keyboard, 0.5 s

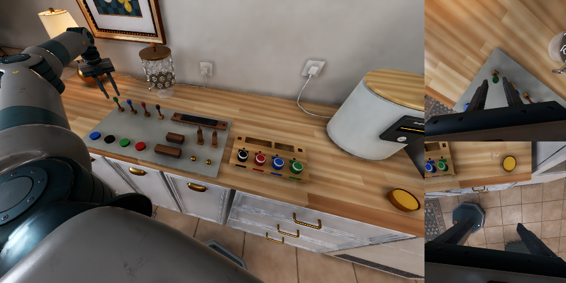R 526 277 -15, 0 100 0, 87 0 -50, 128. L -530 469 721, 0 100 0, 87 0 50, 42. Base. Head 30 50. Camera 1503, 0 77 64, 100 0 0

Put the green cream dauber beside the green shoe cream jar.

L> f28 w1
